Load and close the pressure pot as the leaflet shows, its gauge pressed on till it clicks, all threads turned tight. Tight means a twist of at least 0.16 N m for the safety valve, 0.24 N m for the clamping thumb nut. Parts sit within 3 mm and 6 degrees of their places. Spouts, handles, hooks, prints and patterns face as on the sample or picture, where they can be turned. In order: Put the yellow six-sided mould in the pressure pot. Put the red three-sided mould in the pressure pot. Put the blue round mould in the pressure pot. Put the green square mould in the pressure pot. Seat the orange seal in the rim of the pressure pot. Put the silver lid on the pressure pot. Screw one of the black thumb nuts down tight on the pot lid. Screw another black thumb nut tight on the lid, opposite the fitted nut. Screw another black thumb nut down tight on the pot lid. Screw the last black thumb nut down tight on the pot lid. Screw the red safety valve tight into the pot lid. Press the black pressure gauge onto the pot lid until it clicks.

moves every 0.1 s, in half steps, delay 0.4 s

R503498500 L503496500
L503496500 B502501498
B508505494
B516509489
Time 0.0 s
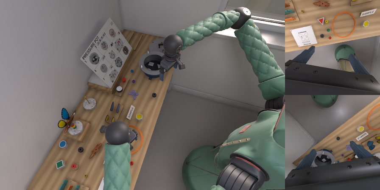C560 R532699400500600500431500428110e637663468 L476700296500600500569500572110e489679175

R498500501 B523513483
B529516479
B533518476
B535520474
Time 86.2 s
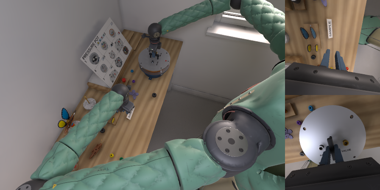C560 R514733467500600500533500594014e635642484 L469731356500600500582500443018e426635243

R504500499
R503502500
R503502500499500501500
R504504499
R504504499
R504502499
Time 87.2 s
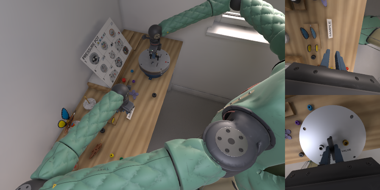C560 R514736467499600500533500594014e636644483 L469731356500600500582500443018e426635244

R503500500
R503502500
R503502500
R504502499
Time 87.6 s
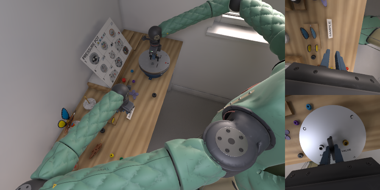C560 R514739467500600500533500594014e635646483 L469731356500600500582500443018e426635243

R504502499e484508496
R503502500e482506496
R501500499e482506496
Re486506497
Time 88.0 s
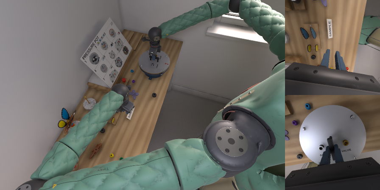C560 R514741467500600500533500594014e635647483 L469731356500600500582500443018e426635243

hold
hold
hold
R503492500
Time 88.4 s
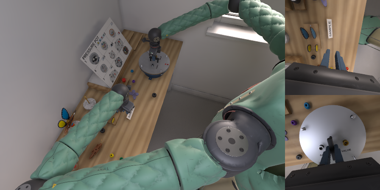C560 R514742467500600500533500594014e634647483 L469731355500600500582500443018e426635244

hold
hold
hold
R504490499
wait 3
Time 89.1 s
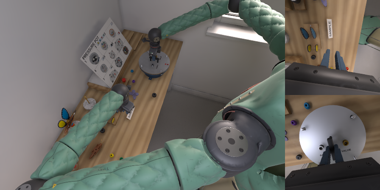C560 R514742467500600500533500594014e634646483 L469731356500600500582500443018e426635244

R503496500500500500514
hold
hold
R503500500
hold
